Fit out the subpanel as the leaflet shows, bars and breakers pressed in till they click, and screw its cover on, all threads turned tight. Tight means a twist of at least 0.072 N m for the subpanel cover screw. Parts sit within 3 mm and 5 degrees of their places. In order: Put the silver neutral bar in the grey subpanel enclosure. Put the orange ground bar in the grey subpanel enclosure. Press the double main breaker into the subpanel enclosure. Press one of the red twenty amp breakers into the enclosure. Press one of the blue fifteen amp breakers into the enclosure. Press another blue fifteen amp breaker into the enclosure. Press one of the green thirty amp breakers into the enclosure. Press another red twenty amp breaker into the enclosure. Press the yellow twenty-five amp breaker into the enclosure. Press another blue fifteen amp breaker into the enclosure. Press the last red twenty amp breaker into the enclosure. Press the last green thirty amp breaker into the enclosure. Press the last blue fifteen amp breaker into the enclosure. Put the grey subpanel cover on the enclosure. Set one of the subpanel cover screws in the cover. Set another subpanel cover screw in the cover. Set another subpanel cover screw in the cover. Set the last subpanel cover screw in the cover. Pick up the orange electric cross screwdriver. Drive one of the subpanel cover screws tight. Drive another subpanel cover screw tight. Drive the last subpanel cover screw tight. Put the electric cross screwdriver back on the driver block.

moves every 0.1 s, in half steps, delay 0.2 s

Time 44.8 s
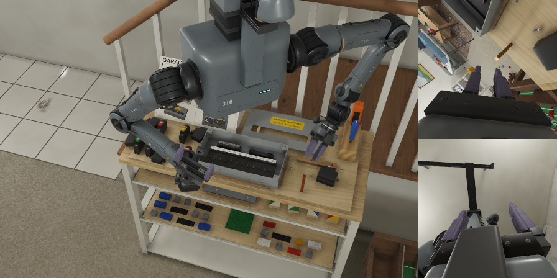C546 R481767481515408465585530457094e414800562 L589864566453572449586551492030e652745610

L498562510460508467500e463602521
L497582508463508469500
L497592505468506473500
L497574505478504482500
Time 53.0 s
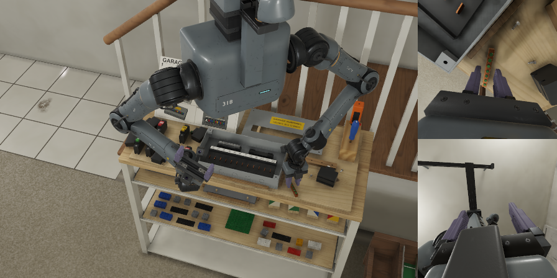C546 R481767481515408465585530457094e414800562 L575905562500600500596500527030e633794601

L500504500
L500500500
hold
L500500500500500500470
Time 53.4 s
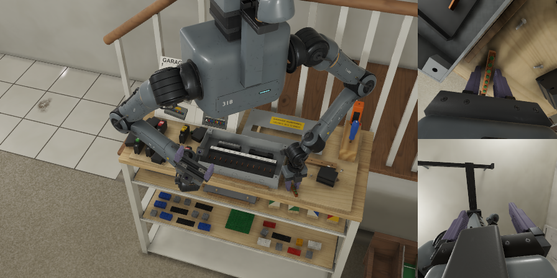C546 R481767481515408465585530457094e414800562 L575908562500600500596500527030e632794600

hold
hold
hold
hold
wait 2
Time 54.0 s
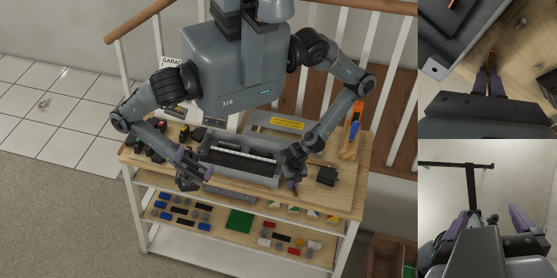C546 R481767481515408465585530457094e414800562 L575908562500600500596500527012e632794600

hold
L499476502
L499448502500498500500e521474505
L498420506500496500500e529462511
L495402511500492500500e529458518
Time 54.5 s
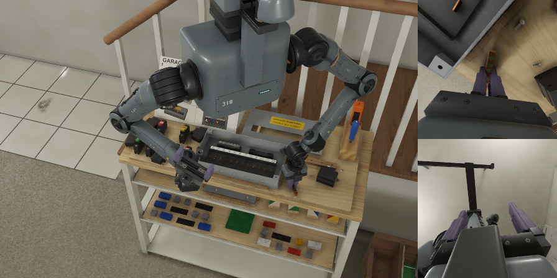C546 R481767481515408465585530457094e414800562 L575902562500600500596500527011e634792601

L484406526502484501500e523460523
L475422539502478501500e516464523
L468452549500472500500e510474517
L464478555500468500500e501490513
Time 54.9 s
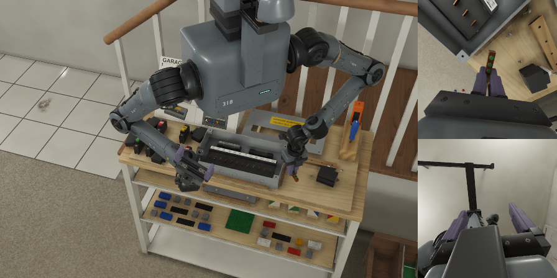C546 R481767481515408465585530457094e414800562 L573884566500600500594500535011e639785604

L464490555500466500500
L464494555500466500500
L464498558498464499500
L465500561498464499500
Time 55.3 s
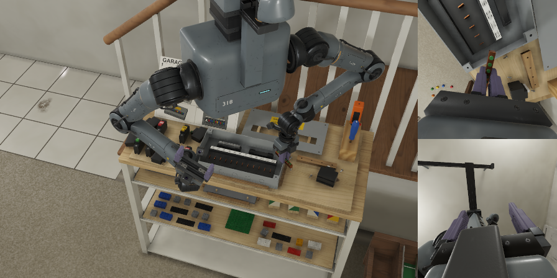C546 R481767481515408465585530457094e414800562 L565879578499600501582500557011e639782608

L458502571500458500500
L449502584501450498500
L447514585500450497500e436540536
L453532574498456499500e449528528
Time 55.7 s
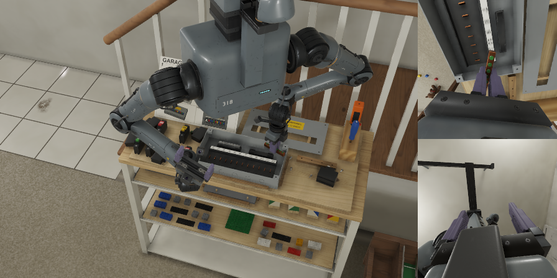C546 R481767481515408465585530457094e414800562 L554879596499600501556500583011e628792614

L467558550500468500500
L480582532500480500500
L489580516500490500500
L494560508502496501500
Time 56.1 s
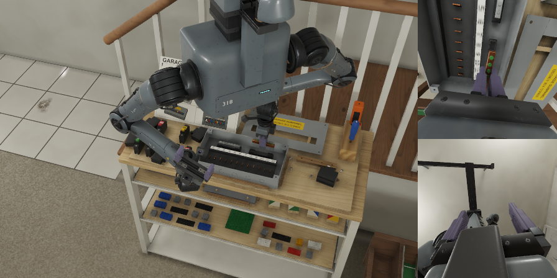C546 R481767481515408465585530457094e414800562 L546892608501600499534500594011e618797618

L500534503
hold
hold
L500500500
